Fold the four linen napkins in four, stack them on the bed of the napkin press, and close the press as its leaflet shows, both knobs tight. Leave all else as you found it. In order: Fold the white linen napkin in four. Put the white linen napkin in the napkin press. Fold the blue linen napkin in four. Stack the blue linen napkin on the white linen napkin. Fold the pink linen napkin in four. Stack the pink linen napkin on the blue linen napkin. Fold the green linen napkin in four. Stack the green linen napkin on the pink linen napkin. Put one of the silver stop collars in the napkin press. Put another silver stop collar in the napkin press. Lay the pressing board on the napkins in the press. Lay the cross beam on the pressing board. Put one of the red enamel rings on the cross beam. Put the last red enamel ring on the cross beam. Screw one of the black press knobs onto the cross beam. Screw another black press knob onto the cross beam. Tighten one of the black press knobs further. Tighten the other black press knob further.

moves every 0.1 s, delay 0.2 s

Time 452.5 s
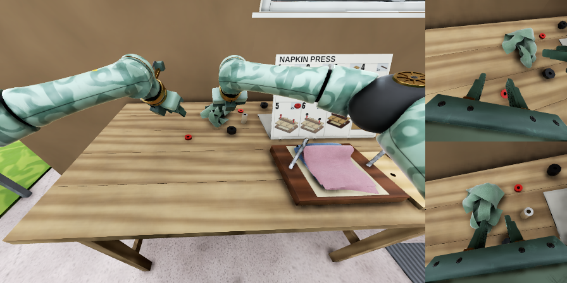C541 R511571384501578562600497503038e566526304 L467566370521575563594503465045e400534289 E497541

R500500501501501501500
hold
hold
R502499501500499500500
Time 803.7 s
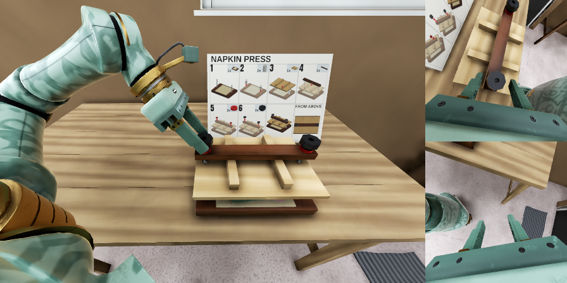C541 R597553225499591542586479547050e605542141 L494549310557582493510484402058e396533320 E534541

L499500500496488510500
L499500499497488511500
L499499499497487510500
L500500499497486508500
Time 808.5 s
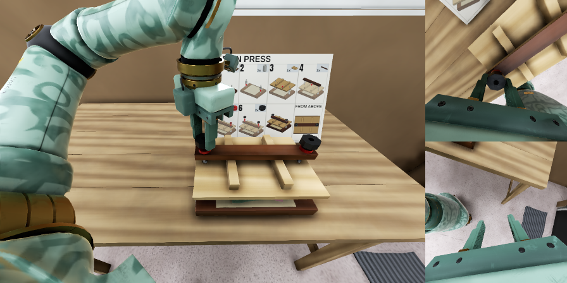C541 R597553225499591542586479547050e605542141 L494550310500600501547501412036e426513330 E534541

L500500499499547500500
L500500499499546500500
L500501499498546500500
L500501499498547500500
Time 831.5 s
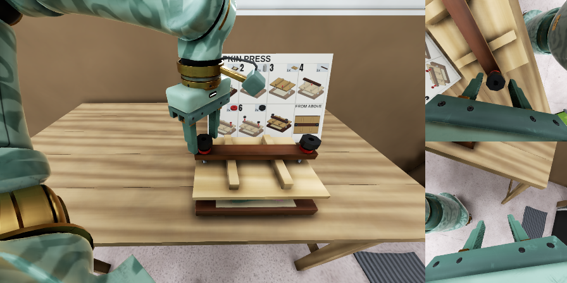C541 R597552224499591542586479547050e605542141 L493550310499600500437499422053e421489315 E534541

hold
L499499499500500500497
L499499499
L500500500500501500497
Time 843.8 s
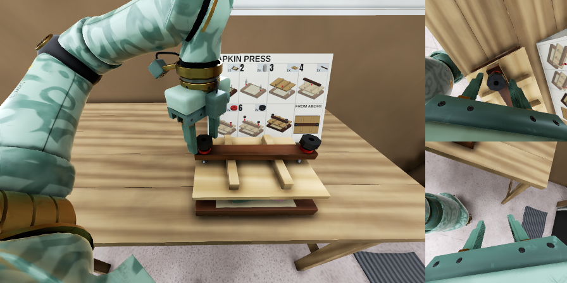C541 R597552224499591542586479547050e605542141 L493551310501600501564499577055e427516331 E534541

L499500500501447500500
L499500500501443500500
L499499500500442500500
L500499499500441500500
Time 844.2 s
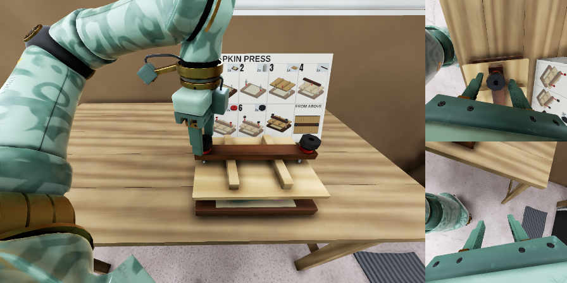C541 R597552224499591542586479547050e605542141 L493551310500600502510498599055e425509328 E534541

L500499499500442500500
L499499499500443500500
L499499499500442501500
L500499499501443501500
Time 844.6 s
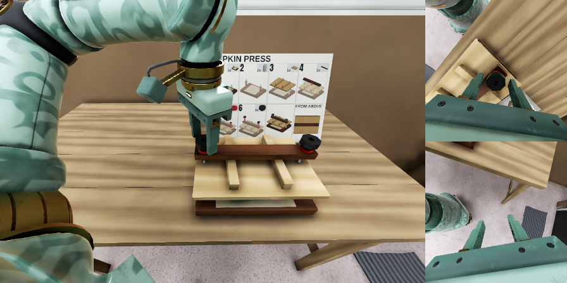C541 R597552224499591542586479547050e605542141 L493551310499600501436499577055e423504325 E534541

L500500500501443501500
L500500500500442500500
L500499499500441500500
L499499499500441501500
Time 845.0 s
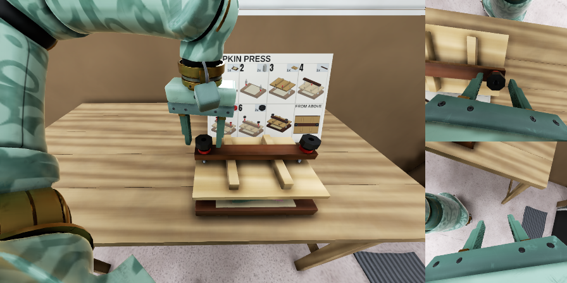C541 R597553224499591542586479547050e605542141 L493551310498600500401498488055e422495320 E534541

L500499499500455501500
L500499499501480500500
hold
hold
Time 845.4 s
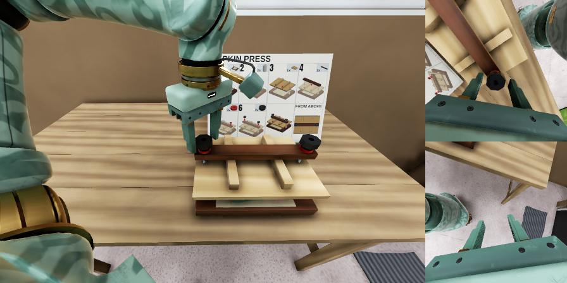C541 R597552224499591542586479547050e605542141 L493551310499600498433498426055e422490316 E534541

L500500500
hold
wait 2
L499499499500500500497
hold
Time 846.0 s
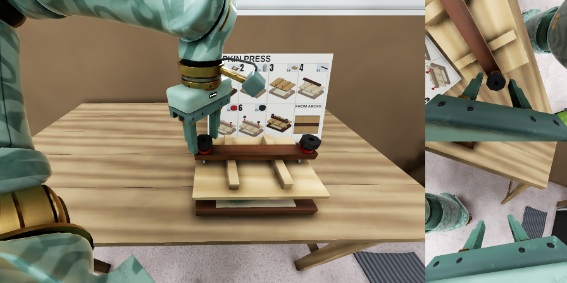C541 R597552224499591542586479547050e605542141 L494551310499600499436499423055e422490315 E534541

L500500500500500500497
L500500500
L500500499500500500497
hold
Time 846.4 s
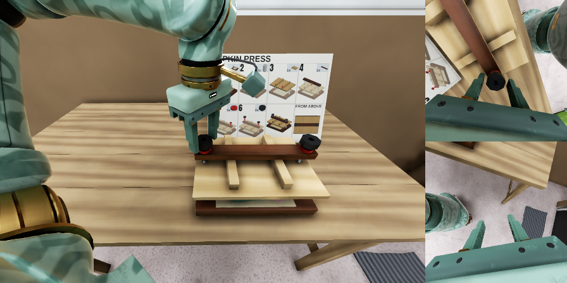C541 R597552224499591542586479547050e605542141 L493551310499600499436499423049e422490315 E534541

L500499500500500500497
hold
L499500500500500500497
hold
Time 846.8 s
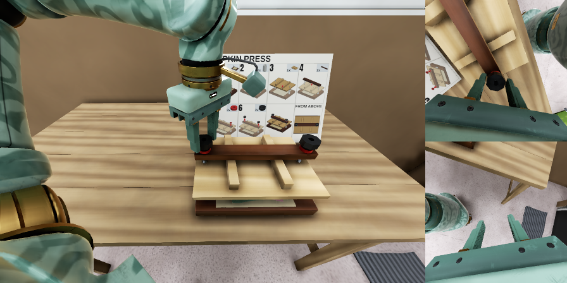C541 R597552224499591542586479547050e605542141 L494551310499600499436499423043e422490315 E534541

L500499499500500500497
L500499499
L499499499500500500497
hold
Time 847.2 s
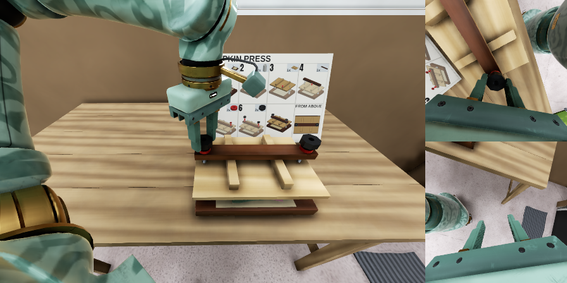C541 R597552224499591542586479547050e605542141 L493551310499600499436499423037e422490315 E534541

L499499499500500500497
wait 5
L499500500500509500500
L499500499500525500500
L500500500499535500500
L500499500499539500500
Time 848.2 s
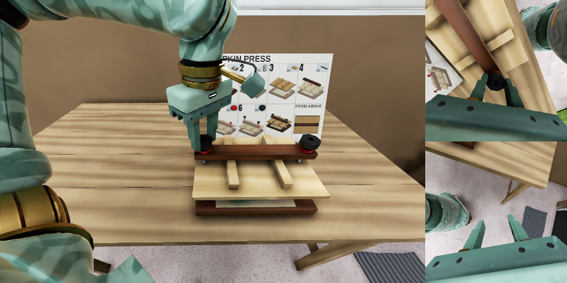C541 R597552224499591542586479547050e605542141 L494551310499600500423499436037e422491317 E534541

L500499500500539499500
L500499500500538499500
L500499500500539499500
L500499500500539499500
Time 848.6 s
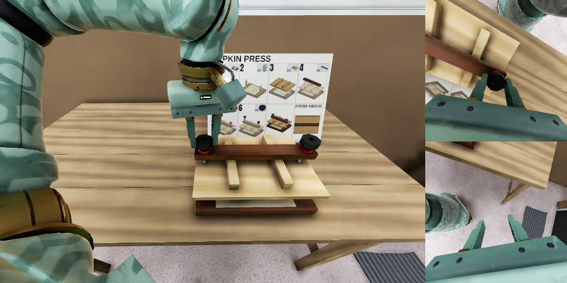C541 R597552224499591542586479547050e605542141 L494551310498600500401498490037e423498322 E534541

L499499500500539500500
L499499500499539500500
L500499500499538499500
L500499500500538499500
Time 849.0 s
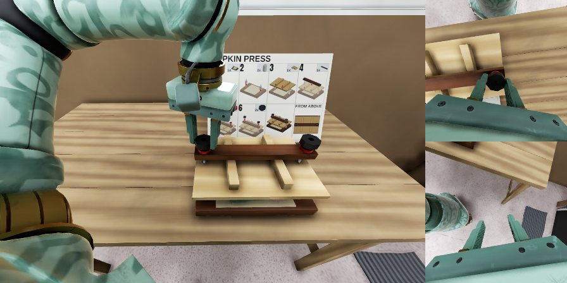C541 R597552224499591542586479547050e605542141 L493551310498600501413498549037e424504325 E534541

L499500500500539500500
L499500500500538500500
L499500500500538499500
L499499500500539499500
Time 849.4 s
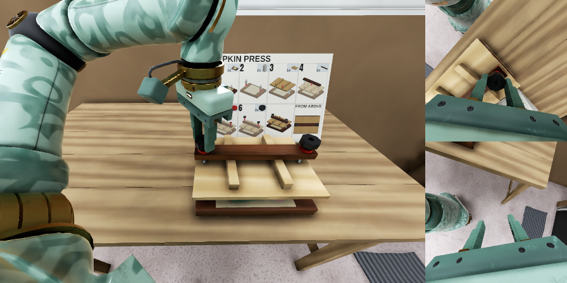C541 R597552224499591542586479547050e605542141 L493551310499600501448498585037e425508328 E534541

L499499499500539500500
L499499499500538500500
L499499499499538500500
L499499499499539500497
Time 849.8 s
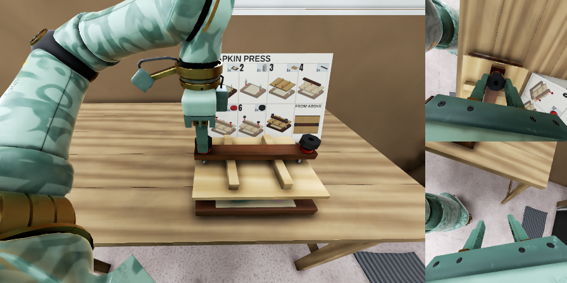C541 R597552224499591542586479547050e605542141 L493551310500600502512498599037e426515331 E534541

L499499500500539500500
L500499500500529500500
L500499499500514500500
hold
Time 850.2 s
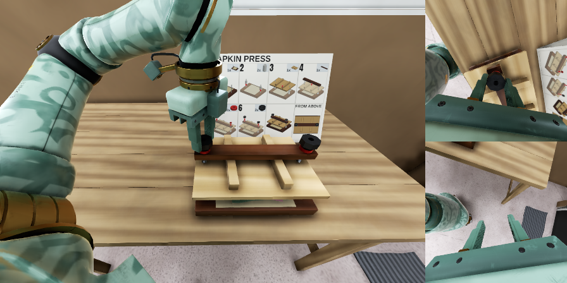C541 R597552224499591542586479547050e605542141 L493551310501600502562498579037e427516331 E534541

hold
L499499499
hold
hold
L500499499500500500519
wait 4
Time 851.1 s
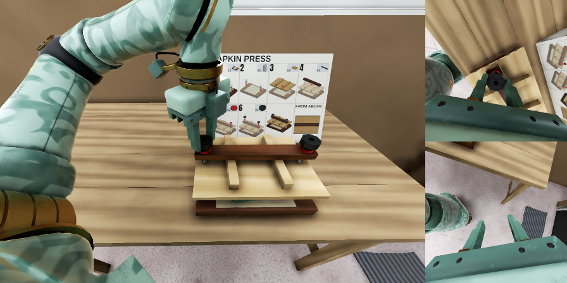C541 R597552224499591542586479547050e605542141 L493551310501600502564498576036e427516331 E534541

hold
L499500500
hold
hold
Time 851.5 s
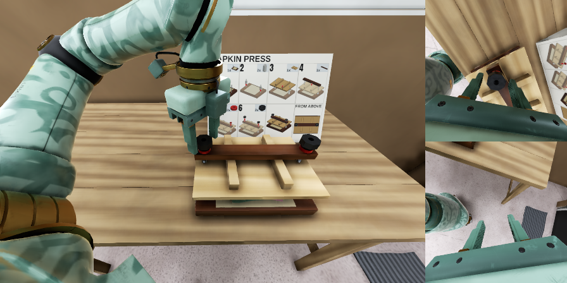C541 R597552224499591542586479547050e605542141 L493551310501600502564498576055e427516331 E534541

hold
Le498496498
L500499499499500500500e497493497
L500499499498500501500e497492497
Le500495498
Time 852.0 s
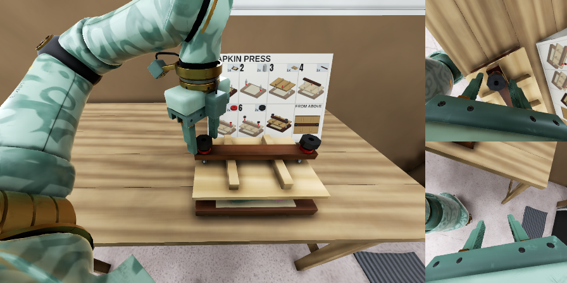C541 R597552224499591542586479547050e605542141 L493551310501600501564499576055e426514330 E534541

L499500500500500500500
hold
hold
L500499499500496500500
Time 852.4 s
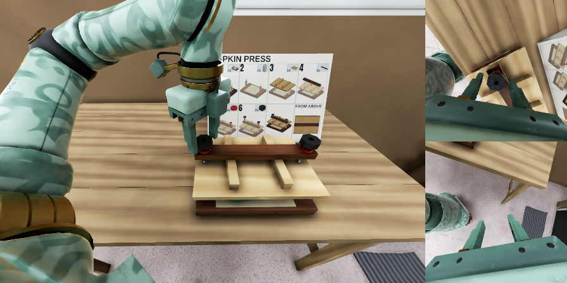C541 R597552224499591542586479547050e605542141 L493551310500600500564500576055e425513330 E534541

L500499499500475500500
L500499499500453500500
L500499500501444500500
L500500500501442500500
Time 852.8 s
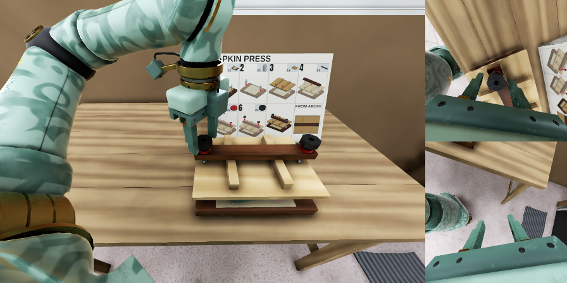C541 R597552224499591542586479547050e605542141 L493551310500600500542500591055e424510329 E534541

L499500500500442500500
L499499500500442500500
L500499499500443501500
L500499499500442501500
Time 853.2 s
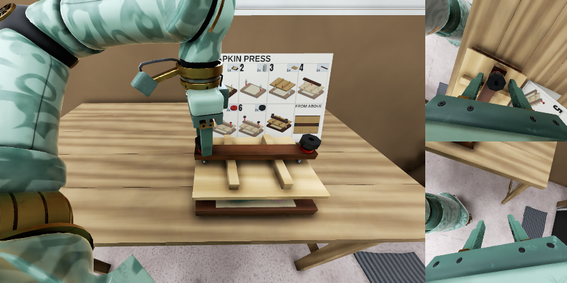C541 R597552224499591542586479547050e605542141 L493551310500600500455500590055e422503325 E534541

L500499500501442500500
L500500500501442500500
L500500499500443501500
L500499499500442501500
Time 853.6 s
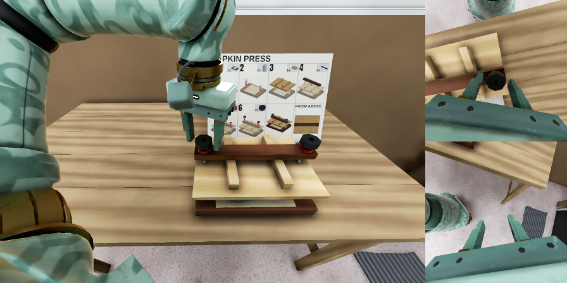C541 R597552224499591542586479547050e605542141 L493551310500600500405500531055e421498321 E534541

L500499499501442500500
L499499499501447500500
L499499500500467500500
L500499500500489500500
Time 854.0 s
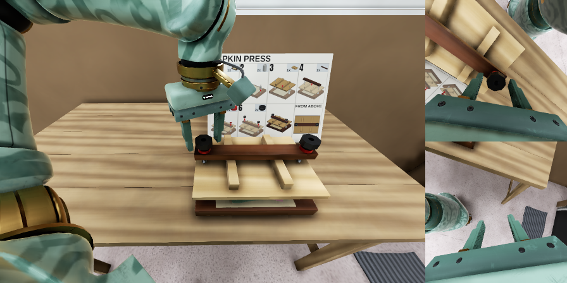C541 R597552224499591542586479547050e605542141 L494551310500600500422500437055e421489314 E534541

hold
hold
hold
L500500499500500500497
hold
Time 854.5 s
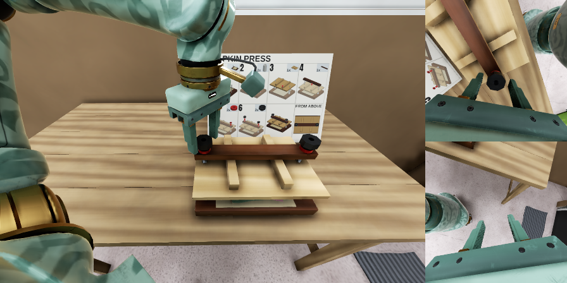C541 R597552224499591542586479547050e605542141 L493551310500600500435500424055e421488313 E534541

L499500500500500500497
hold
L500499500500500500497
hold
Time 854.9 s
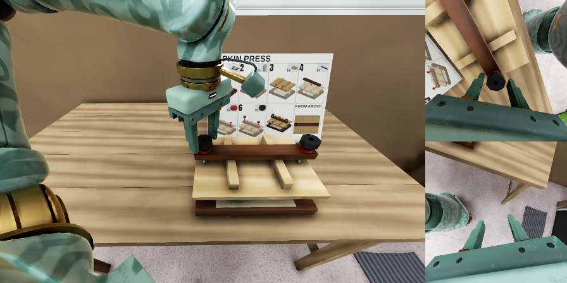C541 R597552224499591542586479547050e605542141 L493551310500600500436500423049e421488314 E534541

L500500499500500500497
hold
L499499500500500500497
hold
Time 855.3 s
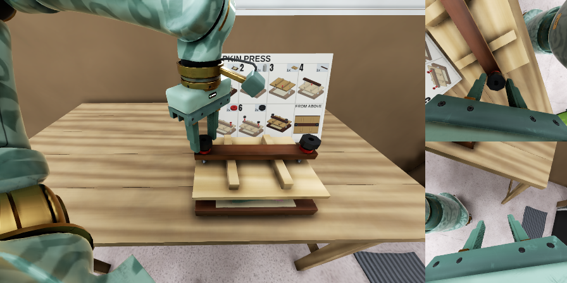C541 R597552224499591542586479547050e605542141 L494551310500600500436500423043e421488314 E534541

L500500499500500500497
L500500499
L500500499500500500497
hold
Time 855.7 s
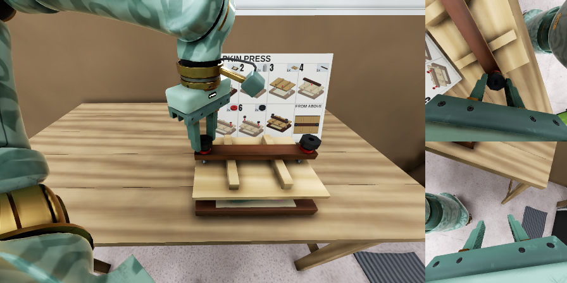C541 R597552224499591542586479547050e605542141 L494551310500600500436500423037e421488314 E534541

L499499500500500500497
hold
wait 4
L499499499500509500500
L499499499500525500500
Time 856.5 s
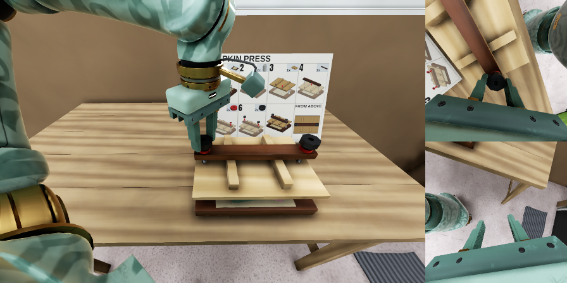C541 R597552224499591542586479547050e605542141 L493551310500600500436500423036e421488314 E534541

L499499499500536500500
L499499500500538500500
L499499500499538499500
L500499500499539499500
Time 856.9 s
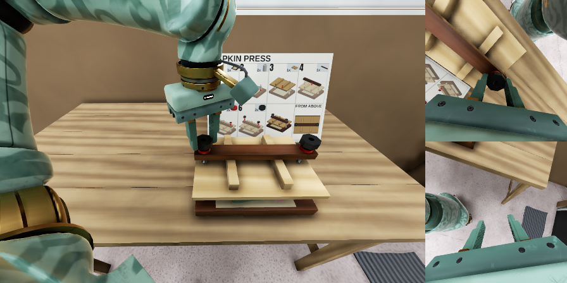C541 R597552224499591542586479547050e605542141 L493551310500600500408500461037e421493318 E534541

L500499500500539500500
L500499500500539500500
L499499500500539499500
L499499500500538499500
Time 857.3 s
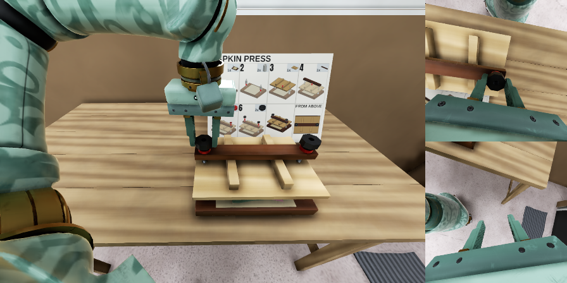C541 R597552224499591542586479547050e605542141 L493551310499600500402499521037e422500323 E534541

L499499500500539500500
L499499499500538500500
L500499499499538500500
L499499499499539500500
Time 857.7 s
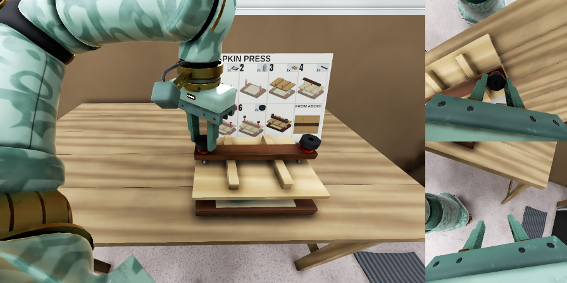C541 R597552224499591542586479547050e605542141 L493551310500600501430499572037e423505326 E534541

L499499499499539499500
L499499499499539499500
L499499499500538499500
L500499499500539500500
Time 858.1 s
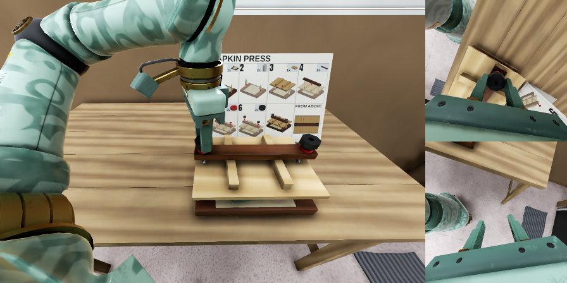C541 R597552224499591542586479547050e605542141 L493551310500600500483500599037e425511329 E534541

L500500499499539500500
L500500499499538500500
L499500499499538500500
L499500499499530500500
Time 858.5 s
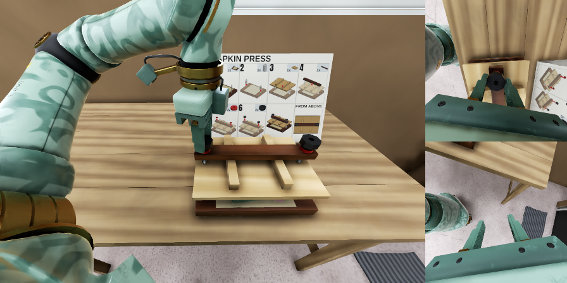C541 R597552224499591542586479547050e605542141 L493551310500600501542500591037e427515331 E534541

L499499499499514500500
hold
hold
L499499499500500500519
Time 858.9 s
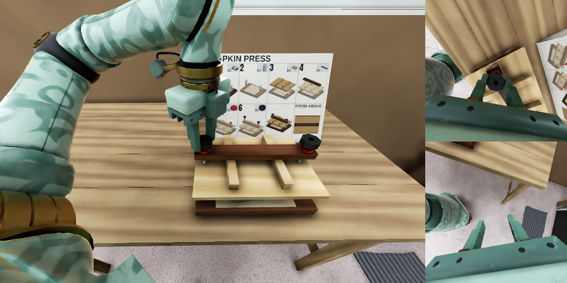C541 R597552224499591542586479547050e605542141 L493551310500600500565500576037e426515331 E534541

hold
hold
L500500500
hold
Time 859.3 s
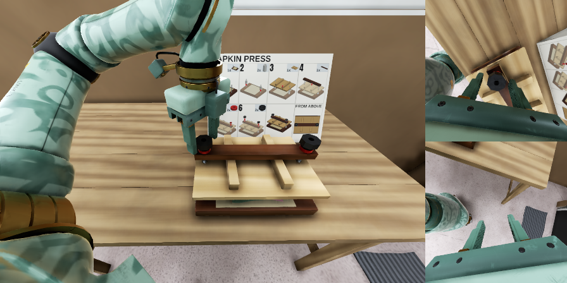C541 R597552224499591542586479547050e605542141 L493551310500600501565500576056e426515331 E534541

hold
L500499500500496500500
L500499500500475500500
L500500499500453500500
L500500499501444500500
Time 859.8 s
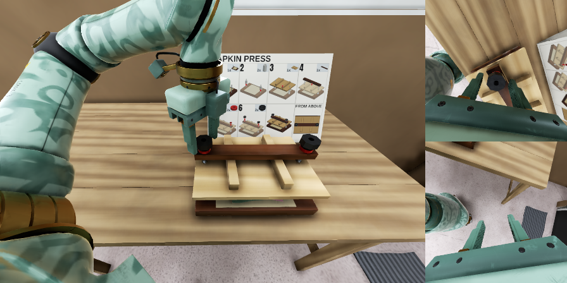C541 R597552224499591542586479547050e605542141 L493551310500600500559500581056e426513330 E534541

L500499500501442500500
L499499500500441500500
L499499499500442500500
L500499499500442501500
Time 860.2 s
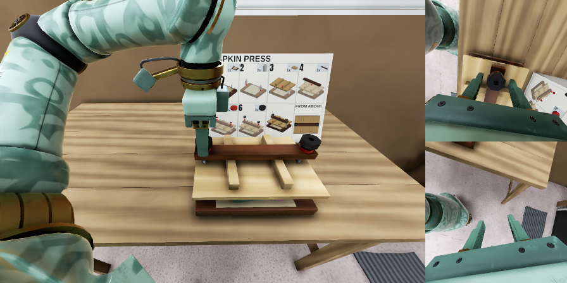C541 R597552224499591542586479547050e605542141 L493551310500600500477499597056e423506327 E534541

L500499499500443501500
L500500499501442500500
L499500499501442500500
L499499500500442501500
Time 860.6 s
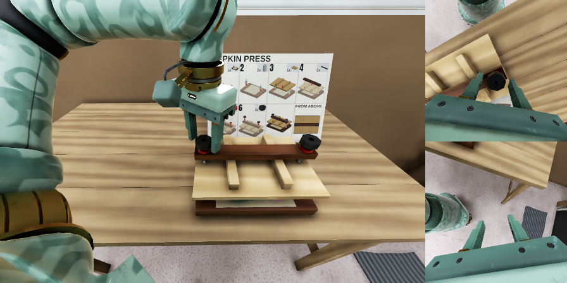C541 R597552224499591542586479547050e605542141 L493551310499600500410500543056e422499322 E534541

L500499500500443501500
L500499499501443500500
L500499499501446500500
L500499499500467500500
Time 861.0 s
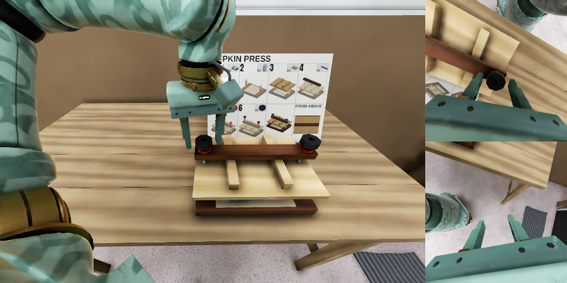C541 R597552224499591542586479547050e605542141 L493551310500600499410499456056e421492317 E534541

L500500500500489500500
hold
hold
hold
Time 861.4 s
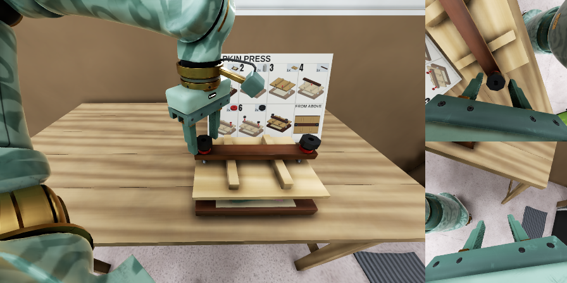C541 R597552224499591542586479547050e605542141 L493551310500600500436500424056e421489315 E534541

L499499499500500500497
hold
L500499500500500500497
L500500500
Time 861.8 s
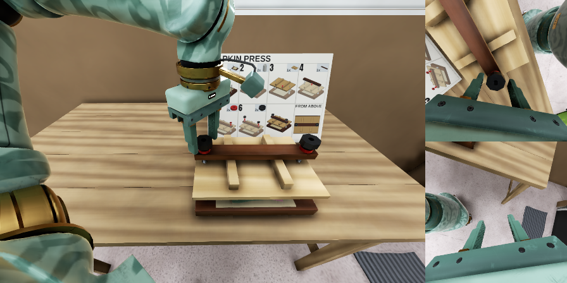C541 R597552224499591542586479547050e605542141 L493551310500600500435500424053e421489315 E534541

L500500500500500500497
hold
L499499499500500500497
hold
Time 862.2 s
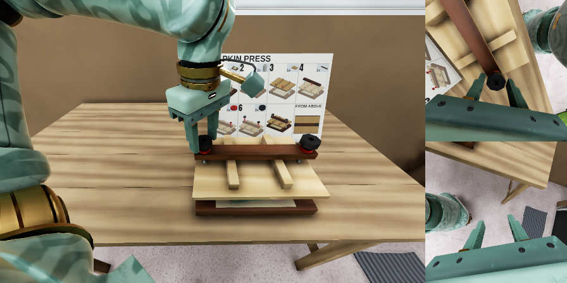C541 R597552224499591542586479547050e605542141 L493551310500600500435500424046e421489315 E534541

L500500500500500500497
L500500500
L500499499500500500497
hold
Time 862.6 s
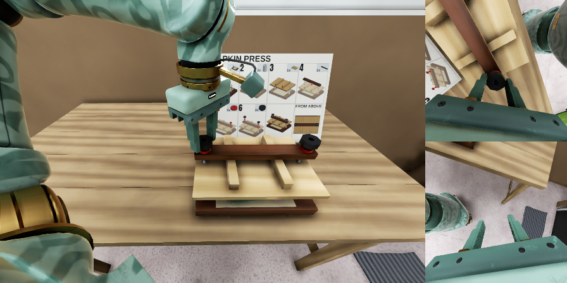C541 R597552224499591542586479547050e605542141 L493551310500600500435500424040e421489315 E534541

L499499499500500500497
hold
L499500499500500500497
hold
hold
L500500500
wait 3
L499500500500509500500
L499500500500525500500
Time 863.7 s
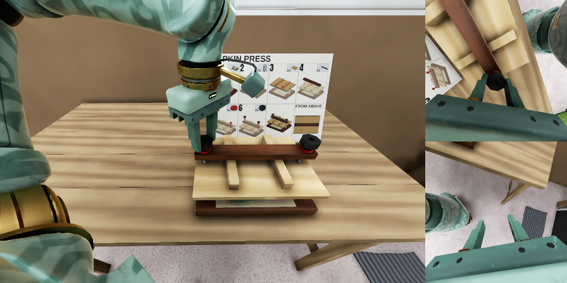C541 R597552224499591542586479547050e605542141 L494551310500600500435500424037e421489315 E534541

L499500500500536500500
L500500500500539500500
L500499500499538500500
L500499500499539499500
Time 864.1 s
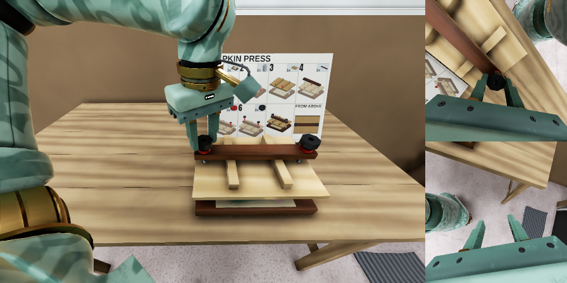C541 R597552224499591542586479547050e605542141 L493551310499600500411499455037e422494319 E534541

L499499500500539499500
L499499500500539500500
L499499500500539500500
L500499500500538499500
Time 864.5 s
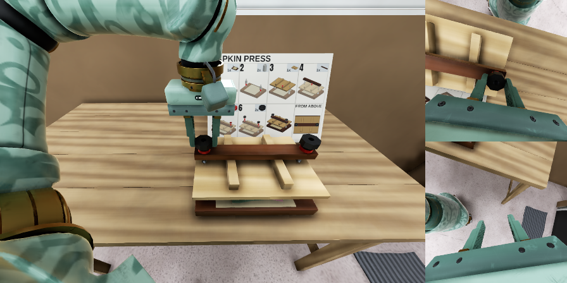C541 R597552224499591542586479547050e605542141 L493551310499600500400499506037e422499322 E534541

L500499499500538499500
L499499499500538499500
L499499499499539500500
L499499499499539500500
